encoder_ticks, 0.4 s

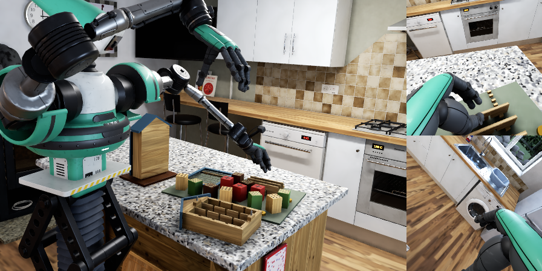R joints 121 22 -78 94 -96 100 -109, 431 8 526, 0 0 -100, 100 0 0, 96, tips 15 -12 123, 21 106 124, 4 106 125, -13 107 122, -28 104 102. L joints 43 101 -82 90 36 -31 134, 352 703 107, 47 -3 -88, -5 -100 1, 13, tips 15 -33 125, 24 -61 126, 6 -61 125, -10 -40 66, -21 -39 60. Torso joints 406. Base. Camera 797 -815 608, -43 87 -23, 89 45 5
3420,2299,1164,3121,959,3187,809,96,15,-12,123,21,106,124,4,106,125,-13,107,122,-28,104,102,2538,3197,1114,3072,2458,1695,3576,13,15,-33,125,24,-61,126,6,-61,125,-10,-40,66,-21,-39,60,406,0,0,2048

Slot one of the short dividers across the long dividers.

3420,2298,1163,3121,960,3188,809,96,15,-12,123,21,106,124,4,106,125,-13,107,122,-28,104,102,2536,3181,1098,3047,2421,1718,3617,13,15,-33,124,24,-60,126,6,-61,125,-10,-40,66,-21,-39,60,406,0,0,2048
